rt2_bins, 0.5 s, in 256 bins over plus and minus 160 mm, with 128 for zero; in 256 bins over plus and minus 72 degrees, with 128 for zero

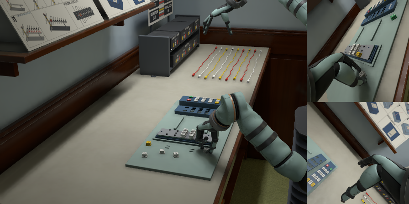R 517 -135 1095, 0 0 -100, 100 0 0, 81, tips 13 -10 103, 18 89 104, 3 90 105. L 473 316 825, 3 -2 -100, -87 49 -4, 11, tips 13 -22 105, 13 -55 106, 6 -37 62. Base. Camera 284 1442 1429, 28 -89 -37, -96 -30 -2

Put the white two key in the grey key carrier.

0 128 128 128 128 128 128 0 128 128 128 128 128 128 128 128 128 128 128 128 128 128 128 250 128 122 128 128 133 128 128 128 128 128 128 128
